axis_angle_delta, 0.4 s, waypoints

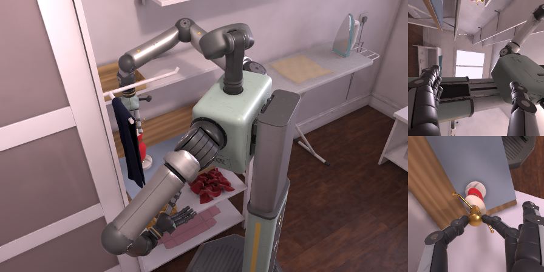R 569 -72 1023, 0 0 -100, -62 78 0, 21, tips 0 -22 145, 23 89 140, 0 17 145, -23 88 140. L 195 140 865, -32 -90 30, 19 26 95, 126, tips 0 76 145, 23 -74 147, 0 -74 147, -23 -74 147. Base. Camera -319 948 2004, 35 -69 -63, -90 -44 -2

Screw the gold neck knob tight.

right position: 0.1 0.1 0.0; rotation: 0.00 0.00 -1.00 47.6; gripper: 0.7; thumb: 0.0 1.1 -0.4; index: 0.0 -0.3 0.2; middle: 0.0 -1.3 -0.5; ring: 0.0 -1.0 0.5
left position: 0.0 0.0 0.0; rotation: 0.17 -0.83 -0.53 0.3; thumb: 0.0 0.0 0.0
base: 0.0 0.0 0.0
